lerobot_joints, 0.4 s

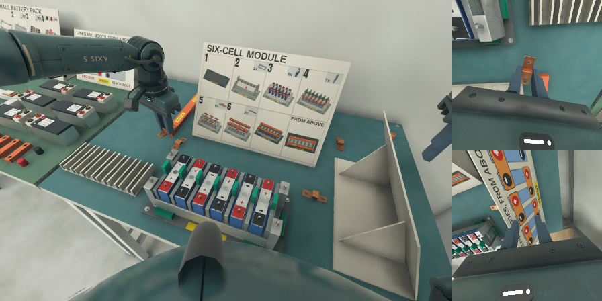R joints 97 93 -75 124 -78 108 -117, 302 -401 232, 0 0 -100, -49 -87 0, 33. L joints 102 20 -117 69 -70 73 3, 566 129 108, 1 0 -100, 66 75 0, 20. Torso joints 404. Base. Head -5 47. Camera 109 -6 491, 68 -6 -73, -8 -100 0
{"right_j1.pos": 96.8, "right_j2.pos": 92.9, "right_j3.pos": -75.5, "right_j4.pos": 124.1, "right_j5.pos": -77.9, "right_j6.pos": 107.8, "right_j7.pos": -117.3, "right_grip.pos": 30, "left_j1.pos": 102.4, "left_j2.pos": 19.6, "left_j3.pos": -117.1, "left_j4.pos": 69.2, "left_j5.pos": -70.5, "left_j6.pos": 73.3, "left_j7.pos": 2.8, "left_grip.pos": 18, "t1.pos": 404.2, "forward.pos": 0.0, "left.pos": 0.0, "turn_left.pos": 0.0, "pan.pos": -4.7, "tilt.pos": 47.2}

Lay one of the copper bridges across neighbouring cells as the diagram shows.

{"right_j1.pos": 96.9, "right_j2.pos": 92.8, "right_j3.pos": -75.4, "right_j4.pos": 124.1, "right_j5.pos": -77.8, "right_j6.pos": 107.9, "right_j7.pos": -117.2, "right_grip.pos": 30, "left_j1.pos": 108.8, "left_j2.pos": 17.5, "left_j3.pos": -114.1, "left_j4.pos": 79.6, "left_j5.pos": -68.6, "left_j6.pos": 76.2, "left_j7.pos": -3.0, "left_grip.pos": 0, "t1.pos": 403.6, "forward.pos": -0.1, "left.pos": 0.0, "turn_left.pos": 0.0, "pan.pos": -4.7, "tilt.pos": 47.2}
